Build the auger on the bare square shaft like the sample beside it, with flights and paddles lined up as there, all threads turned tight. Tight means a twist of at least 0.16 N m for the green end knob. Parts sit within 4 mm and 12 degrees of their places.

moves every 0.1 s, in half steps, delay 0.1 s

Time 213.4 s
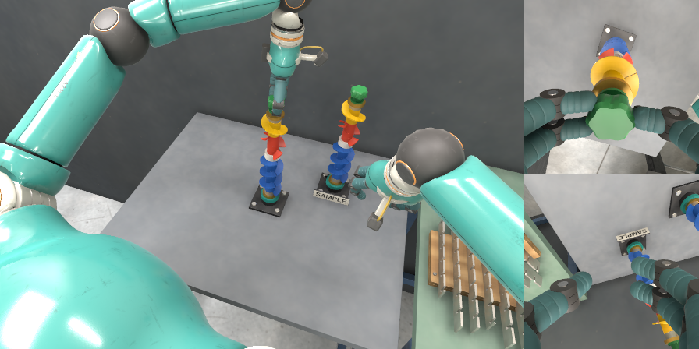C546 R557620353510586549413484547033t500475645i512525647m488524646e579582257 L513609407496600504481504402026t500523629i512481630m488479630e443569396

L499510504498612500500e485510512
L499510504498612500500
L499510504498610500500
L500510506498610500500
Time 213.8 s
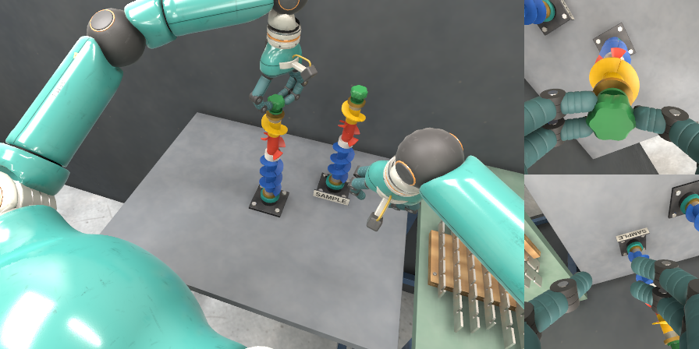C546 R557620353510586549413484546033t500475645i512525647m488524646e579582257 L512609407501600506416504446026t500523629i512481630m488479630e440571398

L500510506498610500500e491514513
L500510506498610500500e492512510
L501510506498610500500e494516510
L501510506498612500500e498518509
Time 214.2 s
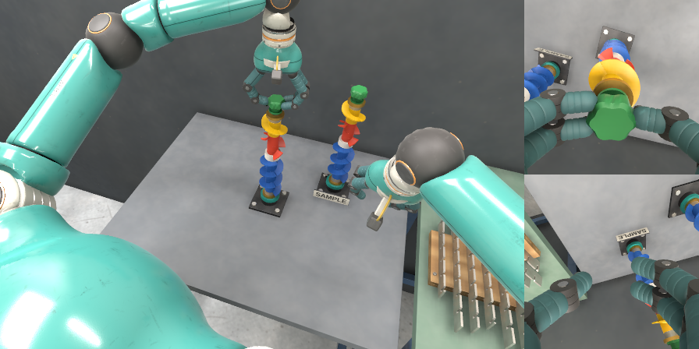C546 R557620353510586549413484546033t500475645i512525647m488524646e579582257 L512609407505600504403504523026t500524629i512481630m488479630e438574401

L501510506498612500500e502518508
L503510505498610500500e506520507
L503510505498610500500e509514504
L505510505498612500500e510508499
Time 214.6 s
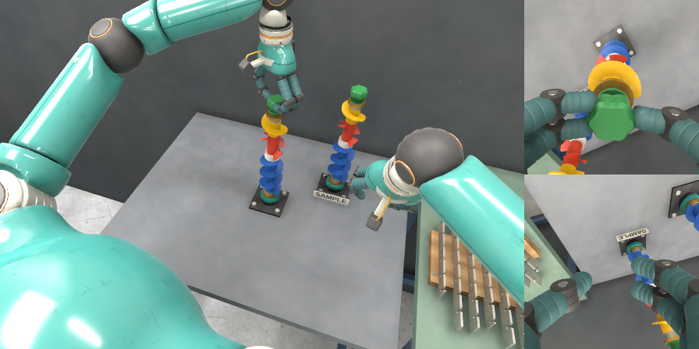C546 R557620353510586549413484546033t500475645i512525647m488524646e579582257 L512609407506600500449503586026t500523629i512481630m488479630e438577402

L505510505498612500500e509500496
L505508503498610500500e511502495
L505510503498610500500e511498493
L504510501498612500500e513498493
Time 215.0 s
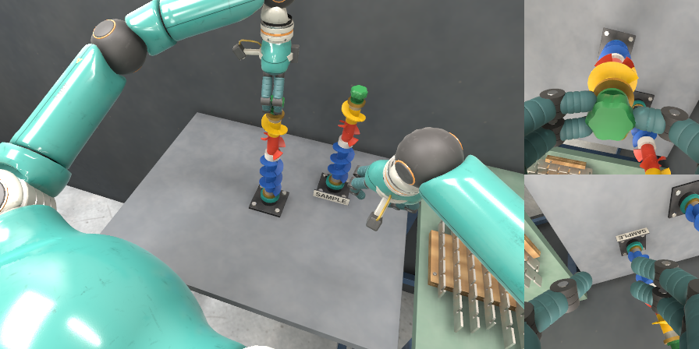C546 R557620353510586549413484547033t500475645i512525647m488524646e579582257 L511609407504600496527503596026t500523629i512481630m488479630e439577402

L504508501498612500500e517504494
L504508501498604500500e517508496
L504508499498566500500
L504508499500526502500
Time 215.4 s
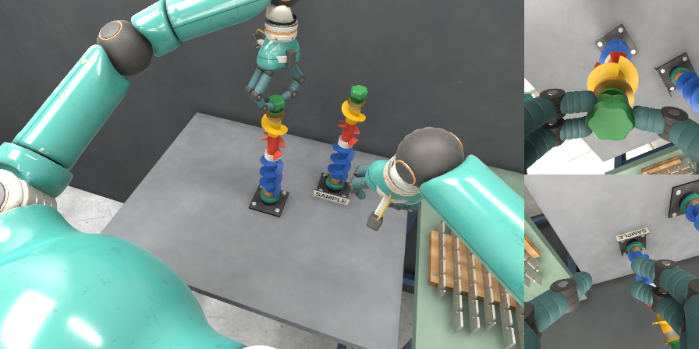C546 R557620353510586549413484547033t500475645i512525647m488524646e579582257 L512609408500600494587503549026t500523629i512481630m488479630e442577400

L502508500500506502500
hold
Lt500493497i500505498m500507497
Lt500498499i500502499m500503499
Lt500501500i500499500m500499500
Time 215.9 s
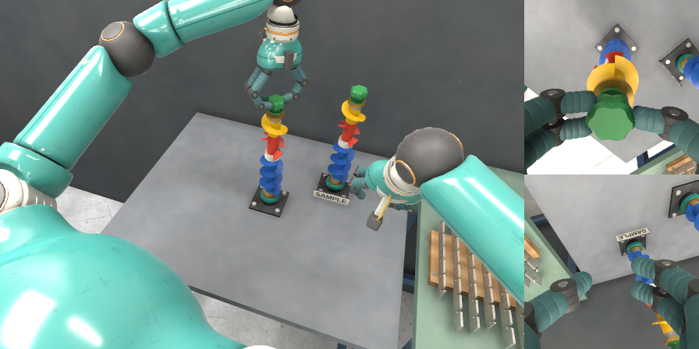C546 R557620353510586549413484547033t500475645i512525647m488524646e579582257 L512609408499600495592503538026t500523629i512481630m488479630e443577400

Lt500502500i500498500m500498500
Lt500504500i500496500m500497500
L502504500t500505500i500495500m500496500
Lt500503500i500493500m500496500
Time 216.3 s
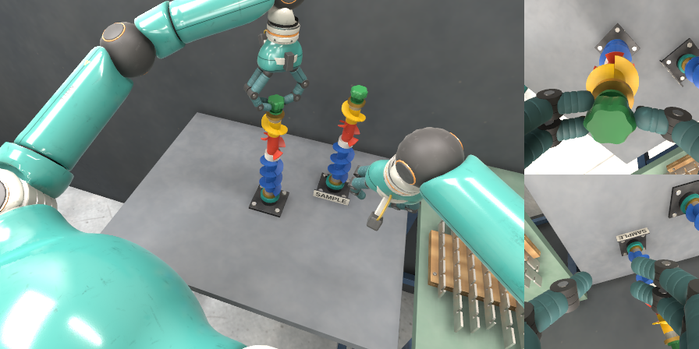C546 R557620353510587549413484547033t500475645i512525647m488524646e579582257 L512610408499600495592503538032t500526629i512478630m488476630e443577400

Lt500502501
hold
hold
L500500500500492500500
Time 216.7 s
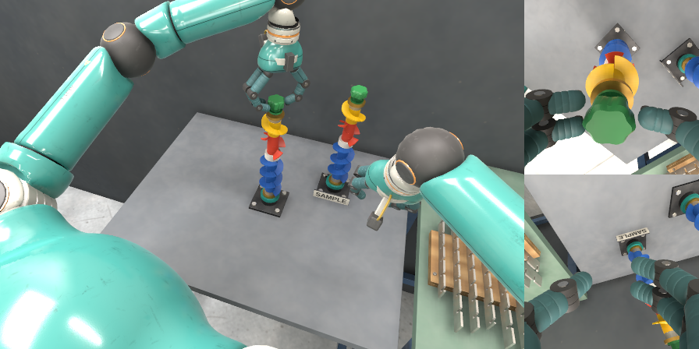C546 R557620353510586549413484547033t500475645i512525647m488524646e579582257 L512611408498600495592504538039t500529629i512472630m488472630e443577400

L502498500506454500500
L502496500513412501500
L500496500511392501500e491482496
L499498502506388500500
